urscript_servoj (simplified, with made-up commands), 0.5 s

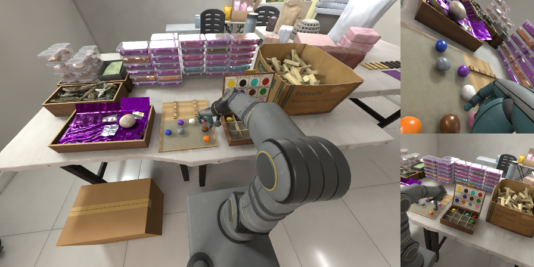R joints 12 -4 8 119 40 45 -72, 439 65 53, 0 0 -100, 72 70 0, 25, tips 12 13 104, 12 65 106, 6 36 62. Torso joints 309. Base. Camera 14 148 525, 62 -9 -78, -14 -99 0
servoj([0.2071, -0.0646, 0.1449, 2.0777, 0.6948, 0.7880, -1.2501])
rq_move(176)
set_thumb([0.012, 0.013, 0.104])
set_index([0.012, 0.065, 0.106])
set_middle([0.006, 0.036, 0.062])
set_torso([0.309])
set_base([0.000, 0.000, 0.0000])

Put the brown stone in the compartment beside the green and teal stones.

servoj([0.2013, -0.0236, 0.1418, 2.1281, 0.7507, 0.7164, -1.3320])
rq_move(244)
set_thumb([0.012, 0.020, 0.104])
set_index([0.012, 0.055, 0.106])
set_middle([0.006, 0.037, 0.061])
set_base([0.000, 0.000, -0.0001])
